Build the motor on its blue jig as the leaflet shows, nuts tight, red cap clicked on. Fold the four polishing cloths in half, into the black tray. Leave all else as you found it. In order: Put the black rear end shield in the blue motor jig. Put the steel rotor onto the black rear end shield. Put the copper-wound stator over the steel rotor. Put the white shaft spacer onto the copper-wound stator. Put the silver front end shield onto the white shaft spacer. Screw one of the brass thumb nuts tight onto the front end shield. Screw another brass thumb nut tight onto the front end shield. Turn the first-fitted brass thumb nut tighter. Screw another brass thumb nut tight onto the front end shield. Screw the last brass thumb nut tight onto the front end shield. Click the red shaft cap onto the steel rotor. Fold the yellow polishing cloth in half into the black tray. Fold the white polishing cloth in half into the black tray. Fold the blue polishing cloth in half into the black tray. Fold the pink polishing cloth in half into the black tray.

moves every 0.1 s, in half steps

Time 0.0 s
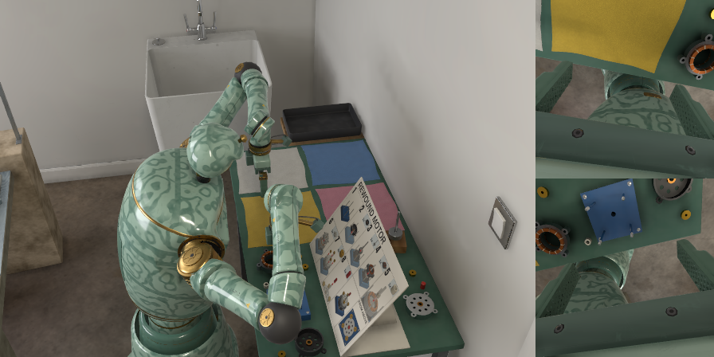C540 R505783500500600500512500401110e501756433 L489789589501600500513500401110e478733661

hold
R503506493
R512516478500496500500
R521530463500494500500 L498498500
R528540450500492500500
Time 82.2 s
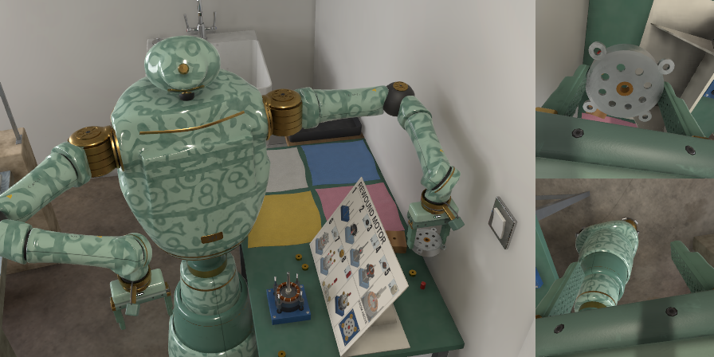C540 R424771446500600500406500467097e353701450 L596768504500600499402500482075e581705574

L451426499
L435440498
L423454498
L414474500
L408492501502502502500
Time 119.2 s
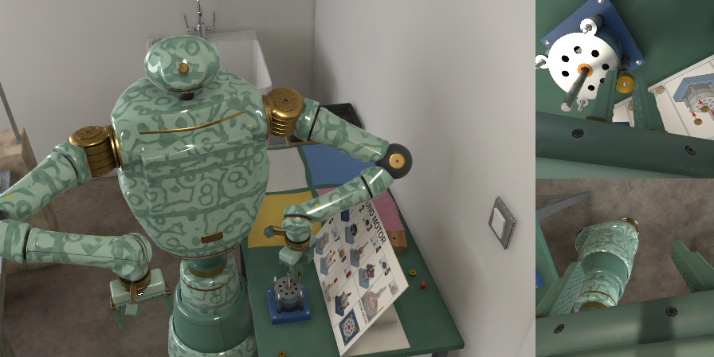C540 R424771446500600500406500467097e353701450 L515813514501600500566499576019e576728536

L500500500498580502500
L500500500498580502500
L500498500500580500500
L500498500500580500500
L500498500498578500500
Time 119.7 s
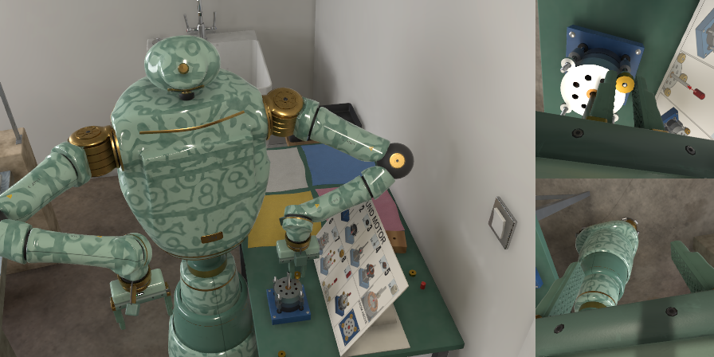C540 R424771446500600500406500467097e353701450 L515813514501600499599499511019e575725533

L500498500498580500500
L500498502500582500500
L500498502500580500500
L500498502500580500500
L500498502500580502497
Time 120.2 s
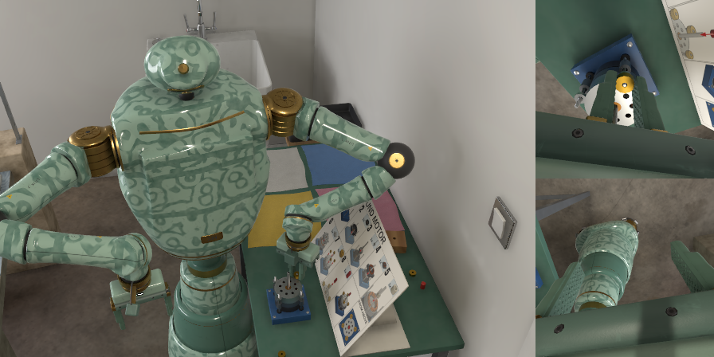C540 R424771446500600500406500467097e353700450 L514813514500600499580499440019e575722529

L500498502500580502497
L500498502500578500500
L500498502500576500500
L500498502500550500500
L500498502500520500500
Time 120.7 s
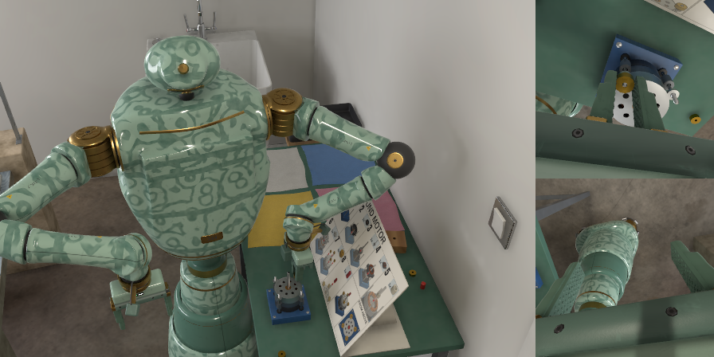C540 R424771446500600500406500467097e353701450 L514813514499600499527500404019e574718525

hold
L500498502500500500497
L500500502500500500511
hold
hold
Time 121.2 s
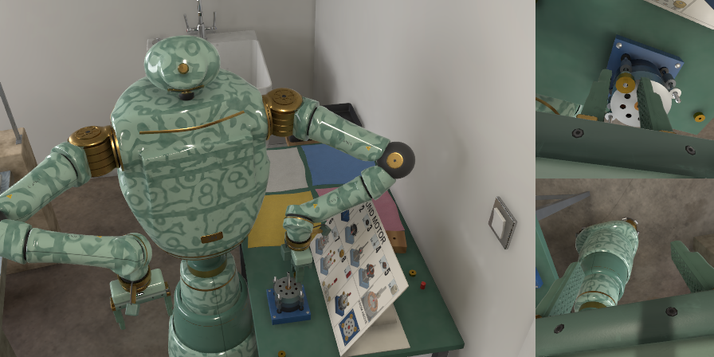C540 R424771446500600500406500467097e353700450 L514813514499600500525500403030e574718525

hold
hold
L500498500500478500500
L500498498500430500500
L500500500500394500500
L500500500500382498500
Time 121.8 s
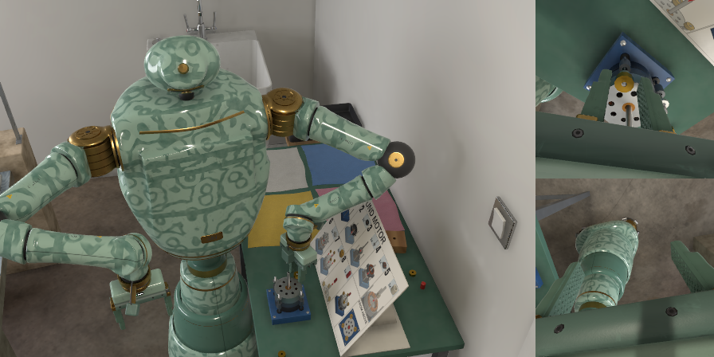C540 R424771446500600500406500467097e353701450 L514813514499600499565500424030e575720528

L500500500500378498500
L500500500500378500500
L500500502500380500500
L500498502502380500500
L500498500502378500500
